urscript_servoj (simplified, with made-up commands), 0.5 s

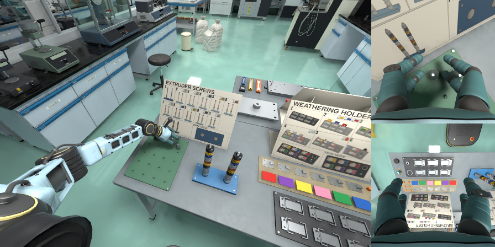R joints 17 112 2 108 -63 101 107, 360 -426 432, 0 0 -100, 0 100 0, 112, tips 19 -66 131, 19 66 131, -19 66 131, -19 -66 131. L joints 36 43 -53 70 72 -35 67, 610 258 37, 54 -35 -77, -54 -84 0, 37, tips 19 27 131, 19 -27 131, -19 -26 131, -19 26 131. Torso joints 774. Base. Head 19 46. Camera 130 25 687, 66 23 -72, 32 -95 0
right: servoj([0.2935, 1.9580, 0.0330, 1.8764, -1.1045, 1.7666, 1.8707])
right: rq_move(0)
right: set_thumb([0.019, -0.066, 0.131])
right: set_index([0.019, 0.066, 0.131])
right: set_middle([-0.019, 0.066, 0.131])
right: set_ring([-0.019, -0.066, 0.131])
left: servoj([0.6262, 0.7456, -0.9202, 1.2133, 1.2585, -0.6157, 1.1610])
left: rq_move(170)
left: set_thumb([0.019, 0.027, 0.131])
left: set_index([0.019, -0.027, 0.131])
left: set_middle([-0.019, -0.026, 0.131])
left: set_ring([-0.019, 0.026, 0.131])
set_torso([0.774])
set_base([0.000, 0.000, 0.0000])
set_head([0.3287, 0.8005])

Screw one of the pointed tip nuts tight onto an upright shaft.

right: servoj([0.2916, 1.9597, 0.0360, 1.8744, -1.1025, 1.7680, 1.8700])
left: servoj([0.6397, 0.7419, -0.9595, 1.1896, 1.2799, -0.5862, 1.1533])
left: rq_move(171)
left: set_index([0.019, -0.026, 0.130])
left: set_middle([-0.019, -0.023, 0.131])
left: set_ring([-0.019, 0.022, 0.131])
set_torso([0.773])
set_base([0.000, 0.000, 0.0004])
